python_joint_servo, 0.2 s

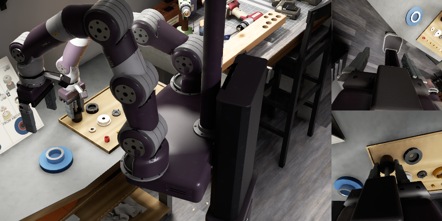R joints 4 67 14 69 0 31 16, 533 -218 52, -1 0 -100, -33 -94 0, 42. L joints -1 5 2 118 0 55 1, 371 184 399, 0 0 -100, 0 -100 0, 94. Torso joints 835. Base. Camera -344 1052 1309, 28 -71 -64, -93 -36 -1
right.servo_j([0.062, 1.163, 0.245, 1.207, -0.003, 0.533, 0.278])
right.gripper.move(0.042)
left.servo_j([-0.016, 0.089, 0.028, 2.064, 0.001, 0.959, 0.015])
left.gripper.move(0.094)
torso.move(0.835)
base.move(0.000, 0.000, 0.000)

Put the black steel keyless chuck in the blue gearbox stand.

right.servo_j([0.050, 1.124, 0.251, 1.237, -0.004, 0.535, 0.290])
right.gripper.move(0.032)
left.servo_j([-0.015, 0.087, 0.028, 2.066, 0.001, 0.958, 0.014])
